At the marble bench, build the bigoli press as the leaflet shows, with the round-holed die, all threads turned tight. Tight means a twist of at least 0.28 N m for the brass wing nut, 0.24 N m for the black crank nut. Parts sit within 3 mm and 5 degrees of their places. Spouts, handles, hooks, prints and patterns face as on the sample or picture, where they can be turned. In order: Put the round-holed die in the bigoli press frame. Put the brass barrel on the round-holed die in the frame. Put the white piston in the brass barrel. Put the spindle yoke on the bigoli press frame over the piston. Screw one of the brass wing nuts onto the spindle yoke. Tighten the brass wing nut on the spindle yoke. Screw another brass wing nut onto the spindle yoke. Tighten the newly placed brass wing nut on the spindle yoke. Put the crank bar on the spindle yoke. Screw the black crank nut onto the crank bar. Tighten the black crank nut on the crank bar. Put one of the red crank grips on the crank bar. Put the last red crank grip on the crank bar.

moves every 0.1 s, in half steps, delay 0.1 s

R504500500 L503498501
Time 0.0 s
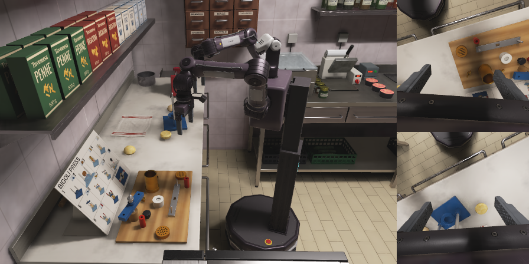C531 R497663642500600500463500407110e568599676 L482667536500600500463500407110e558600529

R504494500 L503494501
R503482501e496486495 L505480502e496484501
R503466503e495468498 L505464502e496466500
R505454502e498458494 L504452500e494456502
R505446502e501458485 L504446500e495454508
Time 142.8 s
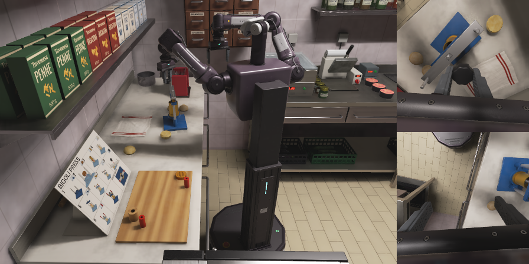C531 R527641695500600500404500471110e598576660 L449666681500600500434500425033e465585605

L528540524e477532530
L514542510e477532519
L504536500
L503520497
hold
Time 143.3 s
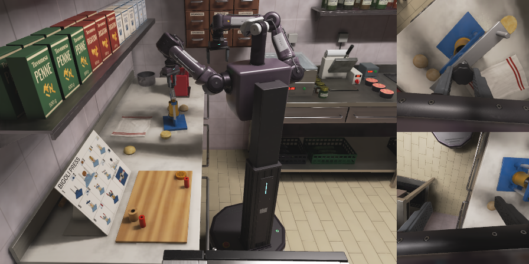C531 R526641694500600500404500471110e597576660 L453676686500600501435501424033e461591611

hold
hold
L500506500498492501500
L497514499498484501500
L499518498
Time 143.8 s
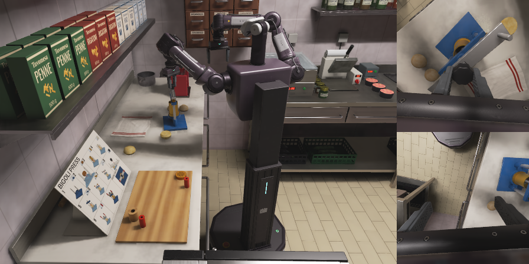C531 R527641694500600500404500471110e598576660 L453678686500600500438500421033e461591612

L501516497
L503508497
hold
L503498497
hold
L503498497498506501500
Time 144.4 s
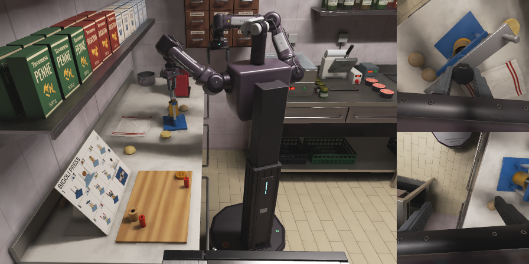C531 R527641695500600500404500471110e598576660 L453681686500600500440500420033e460593612

L503498497498544501500e502502510
L503498497501586502500
L503498497501604502500e510490509
L503498497498608501500e507496512
L503498497498608501500
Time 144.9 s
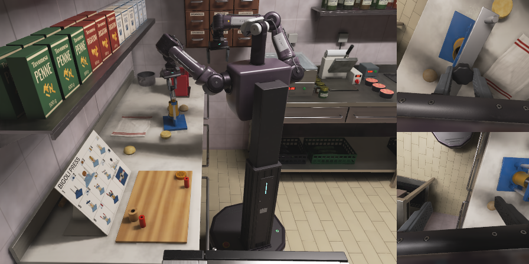C531 R527641695500600500404500471110e598576660 L453681687500600500408500462033e460592612

L503498497501608502500e503500509
L503498497501608502500e499504509
L503498497501608502500e497506510
L503498497501608502500
L503498497501608502500e501502508
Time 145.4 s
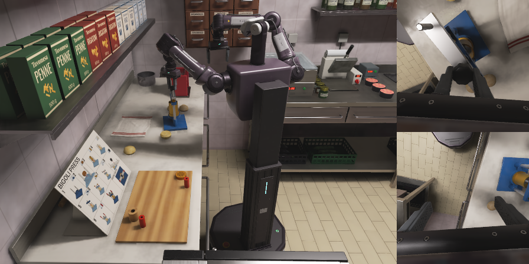C531 R527641694500600500404500471110e598576660 L453681686500600500420500560033e460592612

L503498497501608502500
L503498497500608500500e498504507
L503498497500608500500
L503498497500608500500e498504505
L501498497501608502500
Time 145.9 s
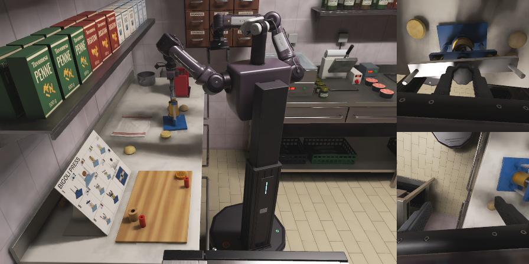C531 R527641694500600500404500471110e598576660 L453681686500600500509500600033e461591612

L501498497500608500500e500504504
L501498497500608500500
L501498497500608500500e500502504
L501498497500608500500
L501498497500608500500e498504505
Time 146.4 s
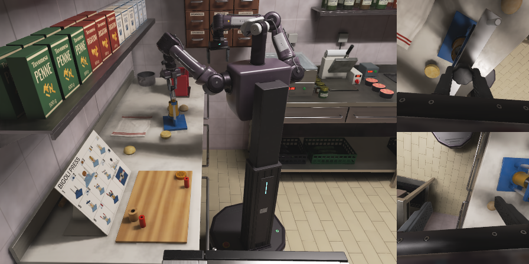C531 R527641694500600500404500471110e598576660 L453681686500600500590500543033e461591612

L501498497500608500500e496506506
L501498497500610500500e498506507
L501498497500610500500e503500508
L501498497500608500500e501502508
L501498497500608500500e503500508
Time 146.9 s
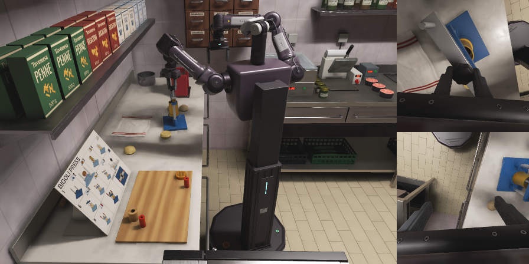C531 R527641694500600500404500471110e598576660 L453681686500600500583500445033e461592612

L501498497500608500500e502502510
L504498499500608500500
L504498499500600500500
L503498497498562501500
L503498497498522501500
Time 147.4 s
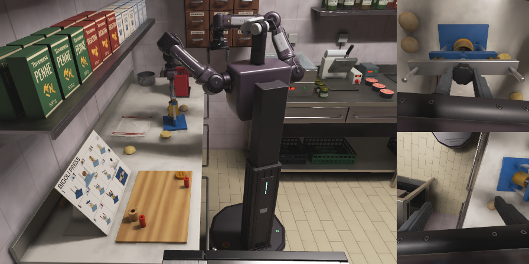C531 R527641694500600500404500471110e598576660 L453681686500600500498500400033e462590612

L503498497500504500500
hold
L503498497498496501510
L503498497500480500508e493510509
L505498496500460500500
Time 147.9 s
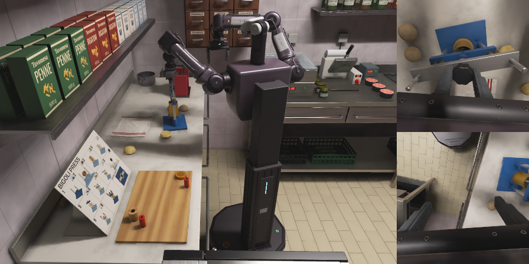C531 R527641694500600500404500471110e598576660 L453681686500600500489500401033e463589613

L505498496498432501500
L505498496500410500500
L504498499500402500500
L502498499500400500500e486524507
L502498499501400502500
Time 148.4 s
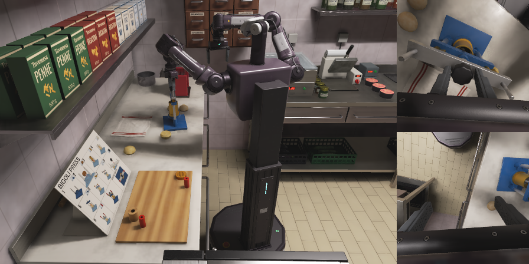C531 R527641694500600500404500471110e598576660 L453681686500600500554500416041e460593612

L504498499501400502500
L504498499500400500500e498502507
L504498499500400500500
L504498499500400500500e500502506
L503498497500400500500
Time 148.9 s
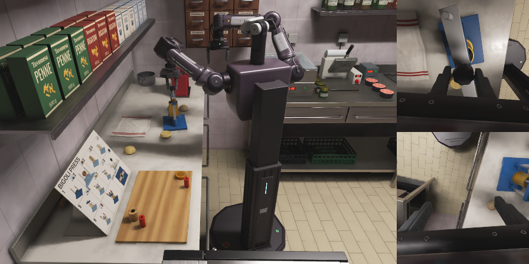C531 R527641694500600500404500471110e598576660 L453681686500600500600500495041e457596612

L503498497501400502500e500502504
L503498497501400502500e505496507
L504498499500400500500
L504498499500400500500e505498507
L502498499500400500500
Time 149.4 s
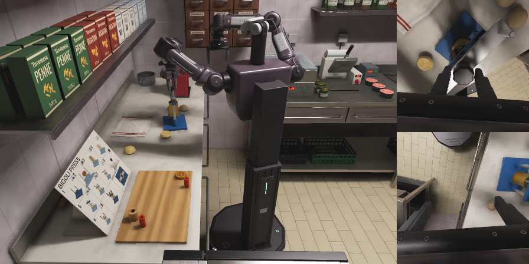C531 R527641694500600500404500471110e598576660 L453681686500600500562500579041e457596612

L504496499501400502500e502498506
L503500497501400502500e502498506
L503498497500400500500
L503498497500400500500e503502508
L502498499500398500500
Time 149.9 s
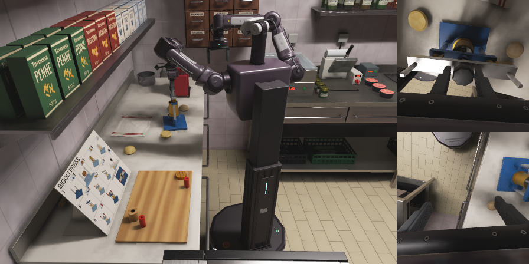C531 R527641694500600500404500471110e598576660 L453681686500600500472500596041e457596612

L504498499500400500500e503498508
L503498497500410500460
L504498499501462502500e505494507
L504498499500520500500
L504498499500564500500
